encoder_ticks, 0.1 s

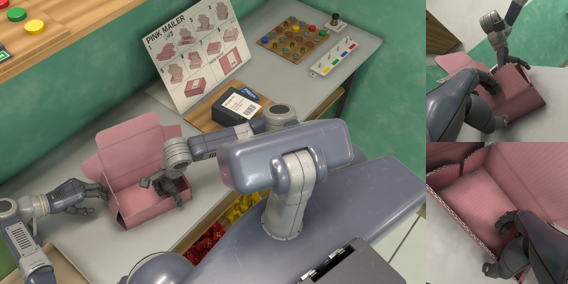R joints 16 70 -88 91 55 -85 67, 438 7 32, -35 -4 -94, 93 13 -35, 70, tips 15 6 124, 24 94 124, 7 88 126, -10 41 67, -22 39 59. L joints 46 59 -61 48 122 -99 -95, 508 202 93, -5 -59 -80, 8 80 -59, 45, tips 15 -17 124, 23 -77 125, 7 -79 126, -10 -40 66, -21 -39 60. Torso joints 548. Base. Camera -184 289 1117, 52 -36 -78, -58 -81 -1
2233,2841,1049,3088,2670,1076,2810,70,15,6,124,24,94,124,7,88,126,-10,41,67,-22,39,59,2567,2722,1353,2598,3432,918,971,45,15,-17,124,23,-77,125,7,-79,126,-10,-40,66,-21,-39,60,548,0,0,2048

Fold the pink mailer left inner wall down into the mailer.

2226,2827,1041,3051,2694,1078,2786,84,15,6,124,27,111,121,6,99,128,-10,41,66,-22,39,59,2549,2708,1337,2620,3443,950,978,45,15,-17,125,24,-77,125,7,-78,125,-10,-40,66,-21,-39,60,547,0,0,2048
